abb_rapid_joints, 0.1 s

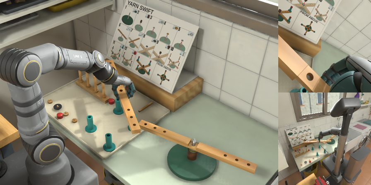R joints 10 -9 25 130 -35 32 71, 433 52 180, 4 8 -100, 88 -47 0, 24, tips 13 21 104, 17 58 105, 4 58 106. Torso joints 579. Base. Camera -265 -717 991, 57 56 -61, 70 -72 0
MoveAbsJ [10.5,-8.8,25.0,130.3,-34.8,32.0,70.9], vmax, fine, tool0;
g_MoveTo 24.2;
Set_thumb [12.6,20.8,104.3];
Set_index [16.8,57.6,105.0];
Set_middle [3.6,57.6,105.6];
Set_torso [579.3];
Set_base [0.0,0.0,0.0];

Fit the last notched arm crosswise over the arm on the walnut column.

MoveAbsJ [16.3,-8.1,19.5,128.1,-35.8,35.1,71.7], vmax, fine, tool0;
g_MoveTo 9.3;
Set_thumb [14.7,44.6,95.9];
Set_index [16.7,42.9,100.5];
Set_middle [3.9,47.9,102.5];
Set_base [-0.1,-0.1,0.0];
